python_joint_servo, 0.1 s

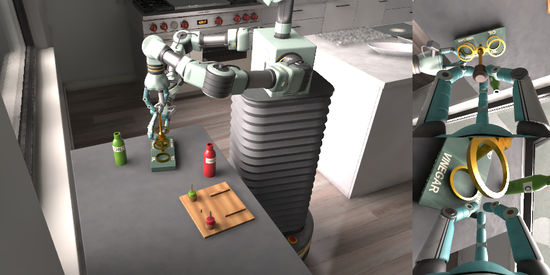R joints 88 24 -116 95 -147 22 -70, 591 42 44, 43 64 -63, 89 -22 39, 10, tips 0 -15 147, 11 6 147, -11 6 147. L joints 102 26 -88 81 -124 122 116, 561 140 228, 1 0 -100, -22 98 0, 20, tips 0 17 144, 14 -14 144, -17 -4 144. Torso joints 385. Base. Camera 623 1353 880, -17 -82 -55, -98 20 0
right.servo_j([1.533, 0.412, -2.028, 1.666, -2.561, 0.388, -1.228])
right.gripper.move(0.010)
right.move_thumb(0.000, -0.015, 0.147)
right.move_index(0.011, 0.006, 0.147)
right.move_middle(-0.011, 0.006, 0.147)
left.servo_j([1.773, 0.454, -1.528, 1.416, -2.161, 2.134, 2.028])
left.gripper.move(0.020)
left.move_thumb(0.000, 0.017, 0.144)
left.move_index(0.014, -0.014, 0.144)
left.move_middle(-0.017, -0.004, 0.144)
torso.move(0.385)
base.move(0.000, 0.000, 0.000)

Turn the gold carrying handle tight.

right.servo_j([1.528, 0.409, -2.026, 1.662, -2.565, 0.390, -1.228])
right.gripper.move(0.011)
right.move_middle(-0.012, 0.007, 0.147)
left.servo_j([1.774, 0.454, -1.530, 1.420, -2.160, 2.134, 2.021])
left.gripper.move(0.015)
left.move_thumb(-0.001, 0.000, 0.135)
left.move_index(-0.008, 0.015, 0.123)
left.move_middle(0.016, -0.002, 0.124)
